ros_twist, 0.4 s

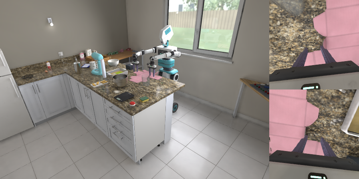R 633 -152 66, 1 2 -100, 10 -100 -2, 60. L 602 180 67, 0 -2 -100, 10 -99 2, 59. Base. Camera 2257 1718 975, -58 -68 -45, -75 66 -5

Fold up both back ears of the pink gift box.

right_twist: {linear: {x: -0.013, y: 0.133, z: -0.031}, angular: {x: -0.01, y: 0.00, z: 0.00}}
right_gripper: {position: 0.060}
left_twist: {linear: {x: 0.013, y: -0.132, z: -0.031}, angular: {x: 0.00, y: 0.00, z: 0.00}}
left_gripper: {position: 0.060}
cmd_vel: {linear: {x: 0.000, y: 0.000}, angular: {z: 0.000}}
